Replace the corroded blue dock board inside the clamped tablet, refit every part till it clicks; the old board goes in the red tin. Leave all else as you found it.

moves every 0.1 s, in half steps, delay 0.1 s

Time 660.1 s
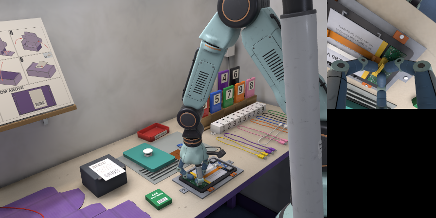C522 R521653466506600506426509433014t500484632i513508633m487507632e549512443

hold
R500498500t500503500i497498499m503498499
R500492500
R500488500
R500486500t500503499i498498499m503498499
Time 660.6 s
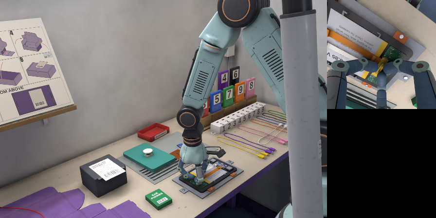C522 R521652466506600506426508433010t500485632i510506631m490506631e549512442

R500488500t500502499i499499500m501499500
R500488500
R500486500t500503499m502499499
R500486500i498498499
R500490500
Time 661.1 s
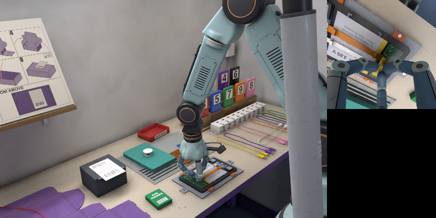C522 R521648466506600506426508433010t500485632i510507632m490507632e552510441

hold
hold
R496490508500502500500
R493482520500506500500
R485482541500514500500
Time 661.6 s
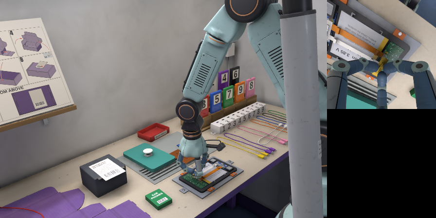C522 R520646467506600506426508434009t500485633i510506632m490507632e553509440

R476484559502526502500
R469490575502548504500
R467494583502566506500
R471498581502574506500
R472500573504576506500
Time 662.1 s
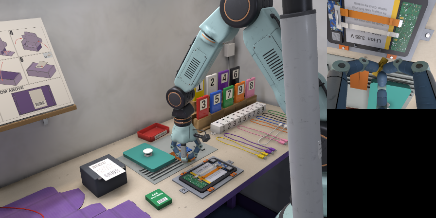C522 R513643485505600504405506470009t500485633i510506632m490507632e552512446

R474500567504578506500i499499499m501498499
R474500567502580506500
R474500567500580506500
R474500563502576504500t500502499
R476500563502578504500
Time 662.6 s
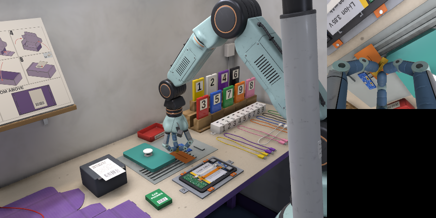C522 R505643503503600502409502542009t500485633i510507632m490507632e548520455

R474502567500578504500
R472506573500576504500
R471514577500576504500
R470526573500566504500
R474538565500552502500
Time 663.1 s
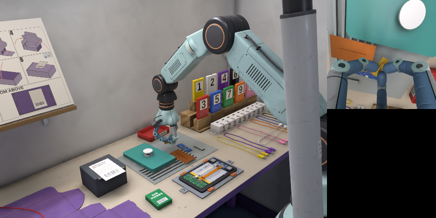C522 R497645522501600500460500592009t500485633i510507632m490506632e543532466

R482544547502534502500
R491546526502518502500
R496536510
R500524502
R500512500
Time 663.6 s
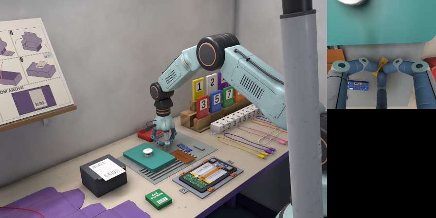C522 R494655531500600500481500598009t500485633i510507632m490506632e540546474

R500506500500500500500
hold
hold
Rt500499500i501499500m499499500
Rt500492502i509504502m492504502
Rt500484503i517508503m483509503
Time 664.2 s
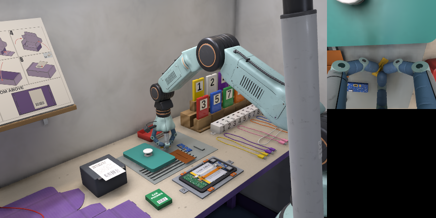C522 R494656531500600500481500598009t500485632i510507632m490507632e539546474

Rt500481504i519510504m481510504
Rt500482503i518510503m482510503
Rt500485502i515509502m485508502
Rt500488502i513507502m487507502
Ri510506502m489506502
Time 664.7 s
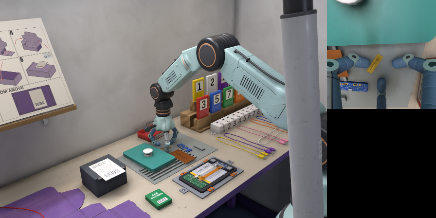C522 R494655531500600500481500598047t500467633i527515633m473515633e539546474

Ri508505503
Rt500496503m494504503
Rt500497503i505503503
R502506498t500497503i504502503m497502503
R500502498t500497503i503502503m498501503
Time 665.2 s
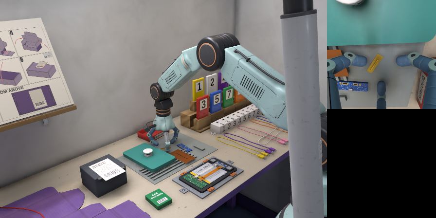C522 R494655531500600500481500598059t500463634i533519634m467519634e539546474

R500498498t500498503i502501503m499501503
R500492500t500499502i501500502m500500502
R502486500i499499501m502499501
R502484500t500505499i493496499m507496499
Rt500510497i487492496m513492496
